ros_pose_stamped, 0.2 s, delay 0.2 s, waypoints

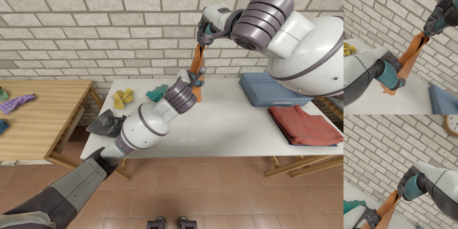R 686 -120 1283, 56 11 -82, 80 15 57, 0, tips 22 53 151, 29 70 153, 7 67 152. L 658 -129 1118, 49 -72 -49, -82 -57 0, 22, tips 22 -38 153, 30 -79 154, 6 -81 154. Base. Head 0 52. Camera 163 0 1484, 62 0 -79, 0 -100 0
right_pose: {position: {x: 0.6864, y: -0.1205, z: 1.2828}, orientation: {x: 0.609, y: 0.734, z: 0.232, w: 0.191}}
right_gripper: {position: 0.0000}
right_thumb: {thumb_x: 0.0218, thumb_y: 0.0534, thumb_z: 0.1510}
right_index: {index_x: 0.0287, index_y: 0.0699, index_z: 0.1534}
right_middle: {middle_x: 0.0066, middle_y: 0.0669, middle_z: 0.1522}
left_pose: {position: {x: 0.6580, y: -0.1287, z: 1.1176}, orientation: {x: 0.766, y: -0.399, z: 0.445, w: 0.235}}
left_gripper: {position: 0.0221}
left_thumb: {thumb_x: 0.0217, thumb_y: -0.0379, thumb_z: 0.1526}
left_index: {index_x: 0.0296, index_y: -0.0794, index_z: 0.1542}
left_middle: {middle_x: 0.0057, middle_y: -0.0813, middle_z: 0.1540}
base: {forward: 0.0000, left: 0.0000, turn_left: 0.000}
head: {pan: -0.001, tilt: 0.907}

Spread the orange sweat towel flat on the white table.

right_pose: {position: {x: 0.6867, y: -0.1199, z: 1.2822}, orientation: {x: 0.609, y: 0.734, z: 0.233, w: 0.191}}
right_thumb: {thumb_x: 0.0249, thumb_y: 0.0776, thumb_z: 0.1400}
right_index: {index_x: 0.0288, index_y: 0.0513, index_z: 0.1456}
right_middle: {middle_x: 0.0062, middle_y: 0.0619, middle_z: 0.1498}
left_pose: {position: {x: 0.6607, y: -0.1286, z: 1.1164}, orientation: {x: 0.766, y: -0.399, z: 0.445, w: 0.235}}
left_gripper: {position: 0.0120}
left_thumb: {thumb_x: 0.0216, thumb_y: -0.0426, thumb_z: 0.1531}
left_index: {index_x: 0.0295, index_y: -0.0733, index_z: 0.1546}
left_middle: {middle_x: 0.0057, middle_y: -0.0742, middle_z: 0.1544}
base: {forward: 0.0000, left: 0.0002, turn_left: 0.000}
head: {pan: 0.015, tilt: 0.905}
